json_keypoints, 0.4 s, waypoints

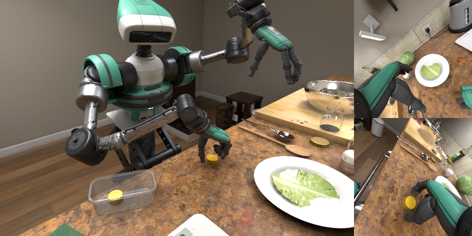R 500 -51 933, 1 -1 -100, 30 95 0, 56, tips 14 11 125, 24 83 125, 7 82 125, -10 41 66, -21 39 59. L 592 70 1196, 0 0 -100, -100 0 0, 96, tips 15 12 123, 21 -106 124, 4 -106 125, -13 -107 122, -28 -104 102. Camera 869 -532 1338, -68 60 -41, 67 75 -1
{"right": {"points": [499.4, -50.3, 1053.2, 488.8, -87.4, 933.4, 511.5, -14.7, 933.0], "thumb": [14.5, 11.4, 124.5], "index": [23.6, 82.9, 125.1], "middle": [6.8, 82.2, 125.2], "ring": [-10.1, 40.6, 65.6], "little": [-21.0, 38.6, 59.2]}, "left": {"points": [592.6, 70.2, 1315.5, 534.4, 70.1, 1195.6, 650.4, 70.2, 1195.4], "thumb": [15.1, 12.0, 123.1], "index": [21.1, -105.7, 124.2], "middle": [4.0, -106.2, 125.3], "ring": [-12.5, -106.9, 121.5], "little": [-28.1, -104.4, 102.2]}}

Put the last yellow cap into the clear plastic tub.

{"right": {"points": [499.9, -50.6, 1047.0, 489.5, -87.9, 927.1, 511.6, -14.6, 926.8], "thumb": [15.0, 12.6, 124.5], "index": [23.6, 82.6, 125.1], "ring": [-10.1, 40.5, 65.2], "little": [-20.7, 38.7, 59.2]}, "left": {"points": [592.5, 70.3, 1315.6, 534.3, 70.2, 1195.7, 650.3, 70.3, 1195.5]}}
